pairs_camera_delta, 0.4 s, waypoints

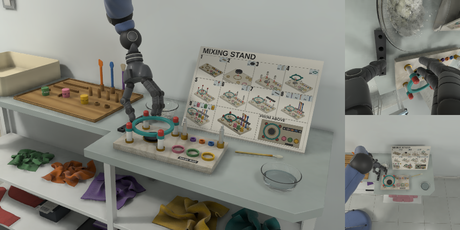R -101 -8 1177, 18 98 -2, 85 -16 -50, 80, tips 0 -52 177, 15 51 178, -15 50 178. Base. Camera 518, 3 -92 -40

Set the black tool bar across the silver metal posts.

position x=+0 y=+7 z=+3 rotation rx=+0.2 ry=-0.1 rz=+0.0 grip=+1 thumb thumb_x=+0 thumb_y=+0 thumb_z=+0 index index_x=+0 index_y=+0 index_z=+0 middle middle_x=+0 middle_y=+0 middle_z=+0 | base forward=+0 left=+0 turn_left=+0.0
